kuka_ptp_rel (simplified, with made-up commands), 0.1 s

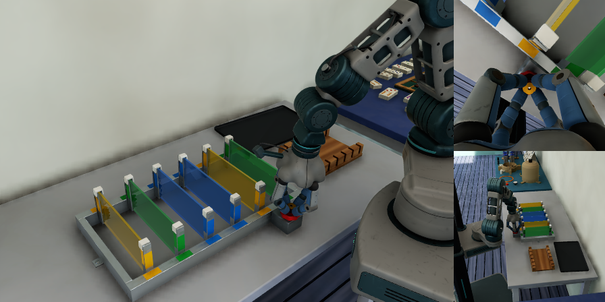R joints 78 -122 15 129 6 33 157, 338 35 69, 9 -3 -100, -44 -90 -1, 16, tips 0 -18 156, 18 0 157, 0 18 157, -18 0 156. Torso joints 585. Base. Camera 101 764 692, 42 -73 -54, -86 -51 2

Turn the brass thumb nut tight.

PTP_REL {A1 -0.99, A2 0.28, A3 -0.34, A4 -0.10, A5 0.49, A6 0.84, A7 -2.68}
GRIP(20.2)
SET_thumb({thumb_x 0.0, thumb_y -2.5, thumb_z 0.4})
SET_index({index_x 2.3, index_y 0.0, index_z 0.2})
SET_middle({middle_x 0.0, middle_y 2.2, middle_z 0.1})
SET_ring({ring_x -2.5, ring_y 0.0, ring_z 0.2})
